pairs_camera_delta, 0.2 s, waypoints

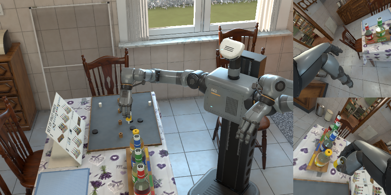R -101 92 1811, 4 85 53, -20 53 -82, 22, tips 17 26 123, 25 65 125, 6 64 124, -14 43 56. L 429 143 1367, 3 85 52, 78 -35 52, 96, tips 17 13 122, 29 -106 123, 6 -107 125, -18 -107 121. Base. Camera 1321, -4 -85 -53

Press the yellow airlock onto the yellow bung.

R: position x=+25 y=+15 z=-37 rotation rx=-0.6 ry=-3.2 rz=-2.3 grip=-15 thumb thumb_x=+4 thumb_y=+26 thumb_z=-9 index index_x=-1 index_y=-15 index_z=-5 middle middle_x=+0 middle_y=-12 middle_z=-5 ring ring_x=+0 ring_y=+0 ring_z=+0 | L: position x=+0 y=+0 z=+0 rotation rx=+0.1 ry=+0.0 rz=+0.1 | base forward=+0 left=+0 turn_left=+0.0
